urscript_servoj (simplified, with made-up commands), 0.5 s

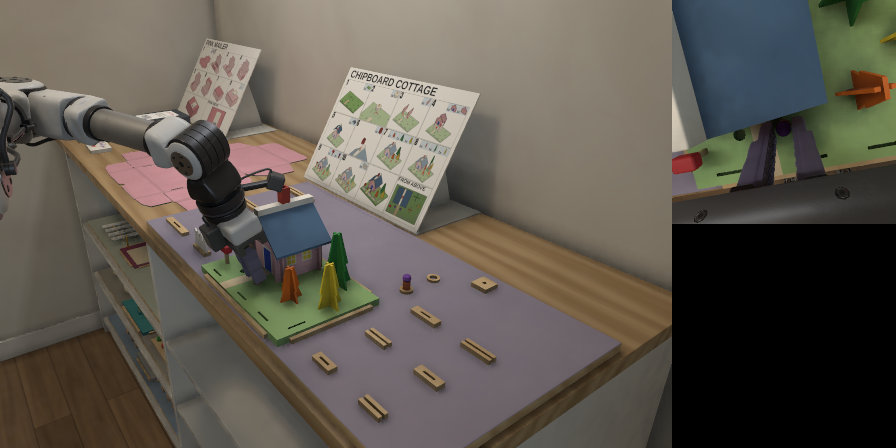R joints -79 89 97 144 113 81 111, 592 36 51, 31 2 -95, 2 -100 -1, 17. Torso joints 635. Base. Camera 270 -667 481, 51 75 -42, 82 -57 -1
servoj([-1.3723, 1.5619, 1.6843, 2.5201, 1.9645, 1.4050, 1.9440])
rq_move(215)
set_torso([0.635])
set_base([0.000, 0.000, 0.0000])

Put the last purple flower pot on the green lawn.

servoj([-1.3743, 1.5873, 1.6213, 2.5248, 1.8977, 1.4202, 1.9492])
rq_move(181)
set_base([0.000, 0.000, 0.0002])
